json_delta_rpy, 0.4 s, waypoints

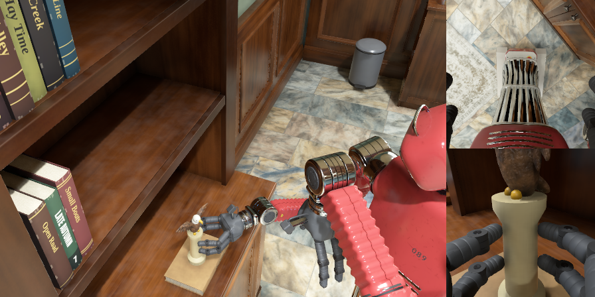R 561 -345 954, 99 10 -7, 10 -100 0, 32, tips 18 -24 146, 18 24 146, -18 25 146, -18 -25 146. L 399 -4 1256, 1 1 -100, 1 -100 -1, 126, tips 18 74 147, 18 -74 147, -18 -74 147, -18 74 147. Camera 787 450 2043, -27 -71 -65, -93 36 0

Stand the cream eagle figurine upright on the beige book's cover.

{"right": {"position": {"x": -0.1, "y": 0.1, "z": 0.2}, "grip": 0.49, "thumb": {"thumb_x": 0.0, "thumb_y": -16.6, "thumb_z": 0.2}, "index": {"index_x": 0.0, "index_y": 16.1, "index_z": -0.1}, "middle": {"middle_x": 0.0, "middle_y": 16.0, "middle_z": -0.1}, "ring": {"ring_x": 0.0, "ring_y": -15.0, "ring_z": -0.1}}, "left": {"position": {"x": -0.1, "y": -0.1, "z": 0.1}}}
